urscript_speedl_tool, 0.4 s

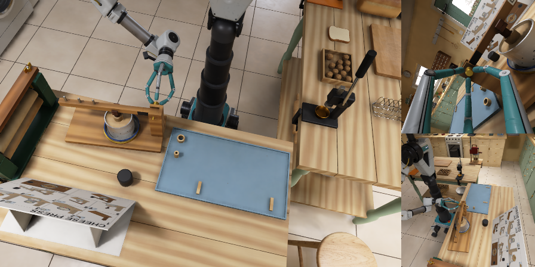R -89 903 621, -10 4 -99, 0 100 4, 25, tips 0 -17 199, 17 10 199, -16 10 199. Base. Camera 1079, 7 88 47, 100 -8 0

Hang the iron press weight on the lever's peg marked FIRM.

speedl(in_tool([0.030, -0.063, -0.033, 0.00, -0.47, -0.02]), a=5)
rq_move(162)
set_thumb([0.000, -0.042, 0.000])
set_index([0.034, 0.018, 0.000])
set_middle([-0.033, 0.018, 0.000])
set_base([0.000, 0.000, 0.000])
